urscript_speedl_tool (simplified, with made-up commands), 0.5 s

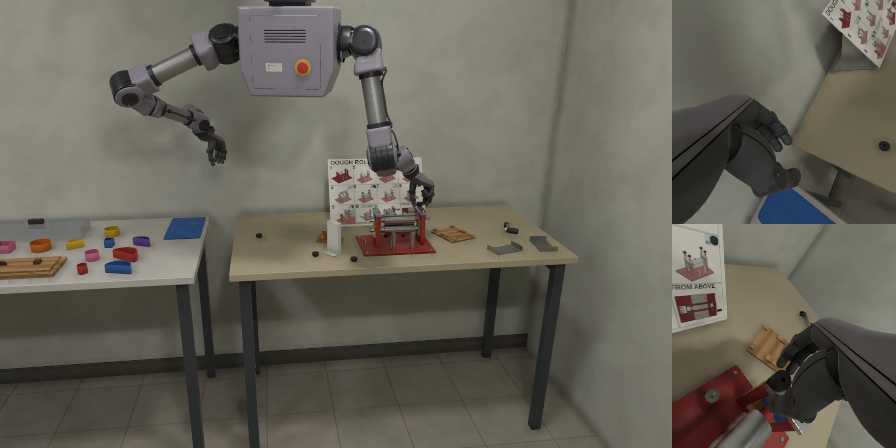R 330 658 2071, 0 100 -1, 87 1 49, 35, tips 14 22 124, 23 72 125, 5 72 125, -11 40 66, -27 38 59. L -473 511 2149, 0 100 1, -46 0 -89, 31, tips 15 -24 124, 23 -70 125, 5 -70 125, -13 -70 121, -33 -71 109. Base. Camera 822, 0 34 94, 100 0 0

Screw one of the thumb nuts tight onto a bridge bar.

right: speedl(in_tool([-0.004, -0.002, 0.001, 0.00, -0.01, -1.94]), a=5)
right: rq_move(163)
right: set_thumb([0.000, 0.000, 0.000])
right: set_index([0.000, 0.000, 0.000])
right: set_middle([0.000, 0.000, 0.000])
right: set_ring([0.000, 0.000, 0.000])
right: set_little([0.001, 0.000, 0.002])
left: speedl(in_tool([0.000, 0.000, 0.000, 0.00, 0.00, 0.00]), a=5)
left: rq_move(173)
left: set_thumb([0.000, 0.000, 0.000])
left: set_index([0.000, 0.000, 0.000])
left: set_middle([0.000, 0.000, 0.000])
left: set_ring([0.000, 0.000, 0.000])
left: set_little([0.000, 0.000, 0.000])
set_base([0.000, 0.000, 0.000])
